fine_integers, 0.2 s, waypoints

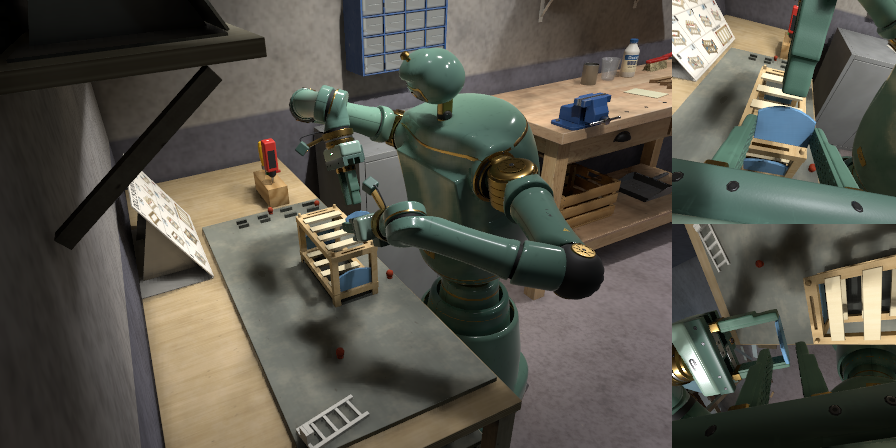R 442 109 285, 1 42 -91, 0 -91 -42, 27. L 441 144 240, 0 -91 -42, -100 1 -1, 59. Base. Camera 852 991 763, -33 -81 -48, -91 41 -7
44221,10905,28538,-27036,65,-108,2682,44113,14361,24012,15081,-15306,9804,5881,0,0,0

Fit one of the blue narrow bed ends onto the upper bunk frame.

44198,11638,27484,-27125,79,-92,2682,44118,14362,24006,15143,-15284,9667,4893,24,24,-5
